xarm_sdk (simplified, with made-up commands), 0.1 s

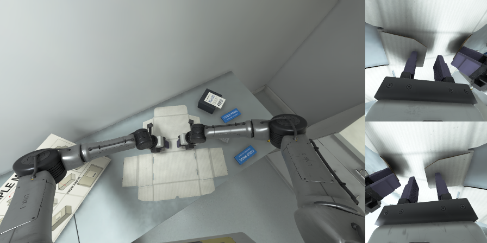R 408 -27 46, 0 42 -91, 0 -91 -42, 40. L 409 82 46, 0 -42 -91, -1 -91 42, 40. Base. Head -6 66. Camera 219 -6 788, 40 -4 -91, -11 -99 0
right.set_servo_cartesian([408.4, -27.2, 46.1, -155.2, 0.1, -0.1])
right.set_gripper_position(359)
left.set_servo_cartesian([409.3, 82.2, 46.4, 155.1, 0.0, -0.4])
left.set_gripper_position(357)
base.move(0.0, 0.0, 0.0)
head.move(-6.1, 66.1)

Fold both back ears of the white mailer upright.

right.set_servo_cartesian([409.1, -57.3, 81.7, -156.2, -0.1, -0.1])
left.set_servo_cartesian([409.6, 112.0, 82.0, 156.1, 0.1, -0.3])
base.move(-0.1, 0.0, 0.0)
head.move(-5.9, 66.0)
